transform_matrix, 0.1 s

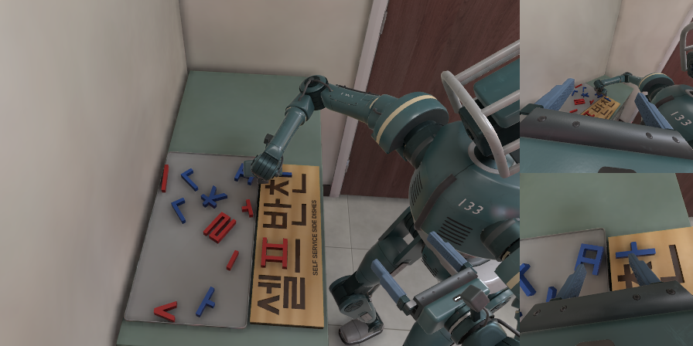R 333 -467 876, -23 -58 -78, -93 37 0, 77. L 347 124 1291, 5 -100 -7, -100 -5 0, 110. Base. Camera 744 367 1946, -29 -58 -76, -91 42 2
right matrix: -0.290 -0.929 -0.232 0.333 -0.724 0.371 -0.582 -0.467 0.627 0.000 -0.779 0.876; gripper: 0.077
left matrix: 0.000 -0.999 0.046 0.347 -0.070 -0.046 -0.996 0.124 0.998 -0.004 -0.070 1.291; gripper: 0.110
base: 0.000 0.000 0.000

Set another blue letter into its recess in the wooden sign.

right matrix: -0.218 -0.960 -0.176 0.386 -0.753 0.281 -0.595 -0.468 0.620 0.003 -0.784 0.875; gripper: 0.037
left matrix: 0.000 -0.999 0.046 0.347 -0.070 -0.046 -0.996 0.124 0.998 -0.004 -0.070 1.290
